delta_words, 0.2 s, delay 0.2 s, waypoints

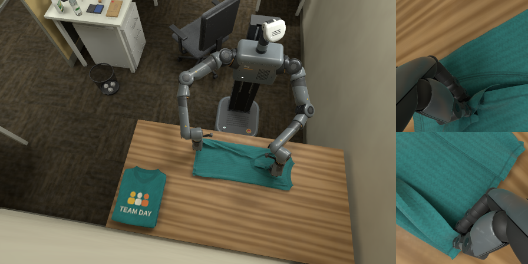R 15 1517 611, 11 79 60, -13 61 -78, 0, tips 16 38 123, 24 52 126, 6 54 126, -13 49 121. L 481 1514 419, -1 93 38, -2 -38 93, 0, tips 16 -38 124, 24 -52 125, 6 -51 126, -13 -49 121. Base. Camera 1557, 0 91 41, 100 0 0

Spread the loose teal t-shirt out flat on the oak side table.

R right 0 open 59t501470500i503531499m500529499r496536500 L right 0 tipnear 1 open 60t501530499i503468499m500467498r497469500 B500500500
